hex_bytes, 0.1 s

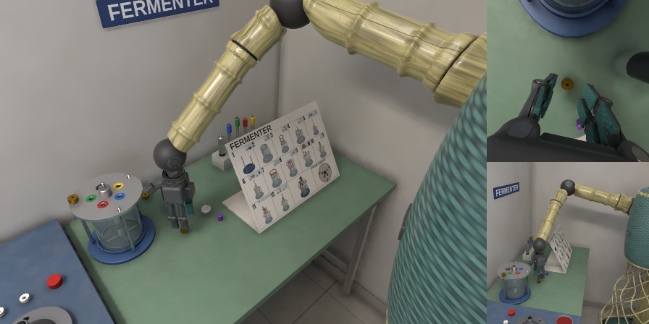R -201 717 696, 1 100 0, 13 0 99, 49. Base. Camera 784, -1 59 80, 100 2 0

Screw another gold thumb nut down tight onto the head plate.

7FB8058327FB80A7EF909800800800
